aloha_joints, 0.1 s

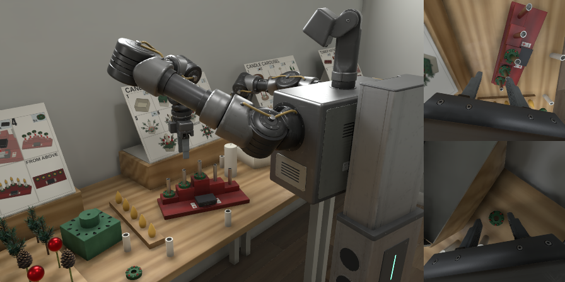R joints 91 -8 -121 19 -59 38 70, 738 -67 838, 16 29 -94, 87 -49 -1, 56. L joints 127 43 -121 124 -72 20 -114, 441 301 952, 0 0 -100, -98 20 0, 52. Torso joints 640. Base. Camera -599 803 1432, 80 -48 -36, -52 -86 -2
[2.220, 0.745, -2.104, 2.172, -1.257, 0.344, -1.993, 0.48, 1.589, -0.139, -2.108, 0.325, -1.035, 0.672, 1.225, 0.51, 0.640, 0.000, 0.000, 0.000]

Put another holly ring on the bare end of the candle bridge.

[2.220, 0.746, -2.104, 2.173, -1.257, 0.344, -1.992, 0.48, 1.556, -0.151, -2.162, 0.301, -0.972, 0.701, 1.266, 0.51, 0.640, 0.000, 0.000, 0.000]
